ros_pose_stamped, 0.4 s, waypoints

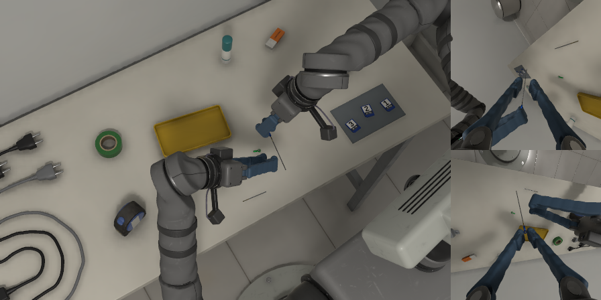R 409 -27 178, 19 27 -95, -20 95 23, 6. L 356 9 132, -17 -81 -56, 73 28 -62, 16. Camera 38 414 1388, 29 -26 -92, -59 -80 4
right_pose: {position: {x: 0.4090, y: -0.0272, z: 0.1784}, orientation: {x: -0.089, y: 0.982, z: 0.127, w: 0.107}}
right_gripper: {position: 0.0064}
left_pose: {position: {x: 0.3556, y: 0.0086, z: 0.1320}, orientation: {x: 0.392, y: 0.791, z: -0.454, w: 0.120}}
left_gripper: {position: 0.0160}

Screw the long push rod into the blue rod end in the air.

right_pose: {position: {x: 0.4098, y: -0.0363, z: 0.1690}, orientation: {x: 0.205, y: 0.957, z: 0.203, w: 0.023}}
right_gripper: {position: 0.0000}
left_pose: {position: {x: 0.3659, y: 0.0584, z: 0.1260}, orientation: {x: 0.471, y: 0.663, z: -0.505, w: 0.289}}
